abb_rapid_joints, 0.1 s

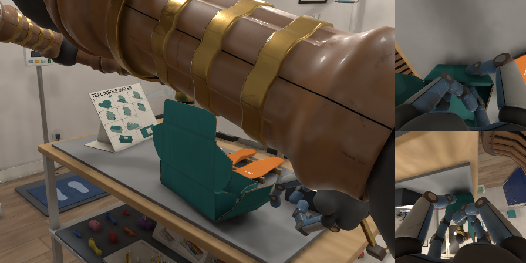R joints 104 78 -111 114 119 -60 -119, 460 -408 943, 18 72 -67, -46 66 59, 45, tips 0 -27 179, -9 0 144, 0 38 180, -35 0 179. L joints 28 73 -100 99 75 -84 -81, 609 19 871, -7 -1 -100, 90 43 -7, 24, tips 0 32 164, -26 2 111, 1 -11 180, -11 1 180. Torso joints 377. Base. Camera -178 -658 1308, 75 59 -29, 63 -78 3
T_ROB_R: MoveAbsJ [103.8,77.9,-111.1,113.7,119.0,-59.7,-118.6], vmax, fine, tool0;
T_ROB_R: g_MoveTo 45.3;
T_ROB_R: Set_thumb [0.0,-27.2,179.0];
T_ROB_R: Set_index [-8.6,-0.3,143.9];
T_ROB_R: Set_middle [0.0,37.6,179.6];
T_ROB_R: Set_ring [-35.0,0.0,179.1];
T_ROB_L: MoveAbsJ [28.2,72.8,-100.1,99.0,75.5,-83.5,-81.3], vmax, fine, tool0;
T_ROB_L: g_MoveTo 24.0;
T_ROB_L: Set_thumb [0.0,32.2,164.4];
T_ROB_L: Set_index [-26.2,1.7,111.4];
T_ROB_L: Set_middle [0.9,-11.4,179.9];
T_ROB_L: Set_ring [-11.4,0.9,179.7];
Set_torso [377.3];
Set_base [0.0,0.0,0.0];

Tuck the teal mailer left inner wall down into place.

T_ROB_R: MoveAbsJ [102.6,75.5,-112.6,112.6,117.8,-58.2,-118.9], vmax, fine, tool0;
T_ROB_R: g_MoveTo 42.4;
T_ROB_R: Set_thumb [0.0,-26.4,178.3];
T_ROB_R: Set_index [-15.5,-0.3,132.9];
T_ROB_R: Set_middle [0.0,34.5,178.9];
T_ROB_R: Set_ring [-34.7,0.0,179.1];
T_ROB_L: MoveAbsJ [27.5,72.7,-100.5,98.0,75.4,-83.8,-81.3], vmax, fine, tool0;
T_ROB_L: g_MoveTo 20.7;
T_ROB_L: Set_thumb [0.0,30.4,164.0];
T_ROB_L: Set_index [-22.2,4.7,122.0];
T_ROB_L: Set_middle [0.2,-9.9,179.1];
T_ROB_L: Set_ring [-9.8,0.2,178.9];
Set_torso [376.3];
